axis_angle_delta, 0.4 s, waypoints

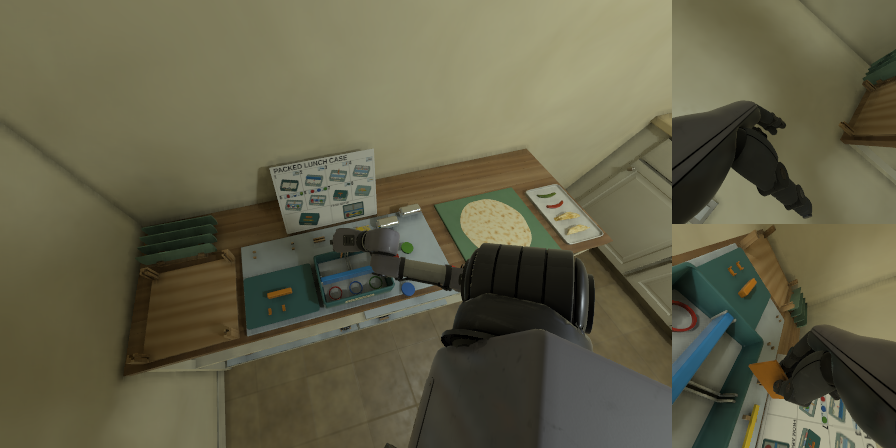R 347 -409 165, 28 -39 -88, 86 50 5, 0, tips 15 38 124, 21 53 125, 5 52 124, -12 42 56, -28 40 52. L 386 238 296, 52 30 -80, -83 -7 -56, 96, tips 15 12 123, 26 -105 124, 5 -106 125, -16 -106 122, -40 -102 103. Base. Camera 191 -60 953, 23 -45 -86, -89 -46 0

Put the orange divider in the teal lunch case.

right position: -3.5 0.9 -1.9; rotation: 0.02 0.01 1.00 15.6; thumb: 0.2 1.8 -0.7; index: -0.1 -1.1 -0.5; middle: 0.0 -0.8 -0.4; ring: 0.0 0.0 0.0; little: 0.0 0.0 0.1
left position: 0.0 0.0 0.0; rotation: 0.70 -0.49 0.53 0.1
base: 0.0 0.0 0.0
